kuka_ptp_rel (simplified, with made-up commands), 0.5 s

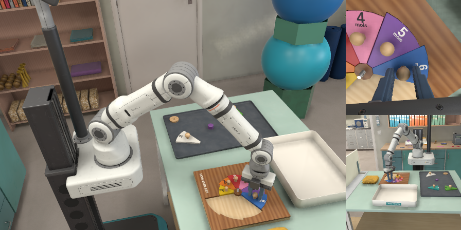R joints 28 48 90 0 42 -78, 587 -280 49, 0 0 -100, 77 -64 0, 29. Torso joints 550. Base. Camera 199 -983 1005, 10 80 -59, 98 -18 -6

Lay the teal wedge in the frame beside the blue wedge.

PTP_REL {A1 -5.36, A2 -5.47, A3 2.18, A4 0.02, A5 3.27, A6 8.39}
GRIP(44.6)
